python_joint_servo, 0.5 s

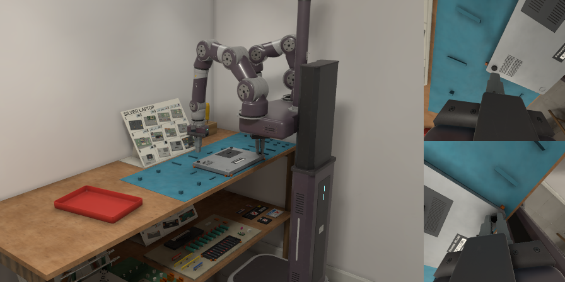R joints -18 10 85 96 0 -11 64, 216 -138 43, -1 0 -100, -72 -70 1, 14. L joints -8 39 31 101 1 8 -69, 397 140 90, 1 0 -100, -97 -25 -1, 0. Torso joints 810. Base. Camera -928 1764 785, 58 -76 -30, -80 -61 0
right.servo_j([-0.314, 0.176, 1.482, 1.679, -0.008, -0.189, 1.120])
right.gripper.move(0.014)
left.servo_j([-0.143, 0.679, 0.545, 1.763, 0.023, 0.143, -1.201])
left.gripper.move(0.000)
torso.move(0.810)
base.move(0.000, 0.000, 0.000)

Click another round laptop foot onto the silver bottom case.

right.servo_j([-0.305, 0.223, 1.497, 1.632, -0.012, -0.202, 1.115])
right.gripper.move(0.000)
left.servo_j([-0.143, 0.681, 0.544, 1.760, 0.022, 0.146, -1.200])
